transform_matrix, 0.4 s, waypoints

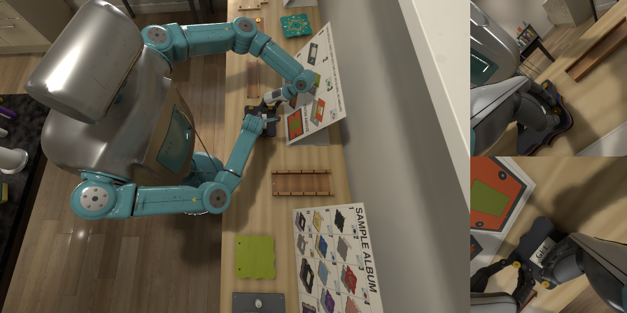R 398 240 881, -5 92 -39, 2 -39 -92, 5, tips 15 36 124, 21 57 125, 4 57 126. L 440 301 866, 0 1 -100, 98 22 1, 19, tips 15 -30 124, 24 -64 125, 7 -64 125. Base. Camera 439 -230 1718, -12 30 -95, 98 20 -6
right matrix: 0.999 0.019 -0.046 0.398 0.050 -0.393 0.918 0.240 -0.001 -0.919 -0.394 0.881; gripper: 0.005; thumb: 0.015 0.036 0.124; index: 0.021 0.057 0.125; middle: 0.004 0.057 0.126
left matrix: -0.215 0.976 0.004 0.440 0.976 0.215 0.008 0.301 0.007 0.006 -1.000 0.866; gripper: 0.019; thumb: 0.015 -0.030 0.124; index: 0.024 -0.064 0.125; middle: 0.007 -0.064 0.125
base: 0.000 0.000 0.000

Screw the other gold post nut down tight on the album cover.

right matrix: 0.999 0.020 -0.044 0.399 0.048 -0.373 0.927 0.239 0.002 -0.928 -0.373 0.868; gripper: 0.013; thumb: 0.015 0.036 0.125; middle: 0.004 0.072 0.128
left matrix: -0.697 0.717 0.003 0.441 0.717 0.697 0.003 0.303 0.001 0.004 -1.000 0.864; gripper: 0.020; thumb: 0.015 -0.029 0.124; index: 0.024 -0.065 0.125; middle: 0.007 -0.065 0.125
